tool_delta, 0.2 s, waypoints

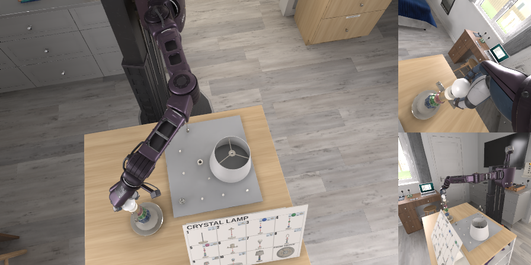R -250 921 186, 0 100 0, -83 0 -56, 30, tips 12 10 104, 12 69 105, 5 36 56, -8 34 51, -18 33 46. Base. Camera 1248, -3 91 42, 100 3 0

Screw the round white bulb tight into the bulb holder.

R499500500500500491501t500499500i500500500m500500504r500500502l500500503 B500500500
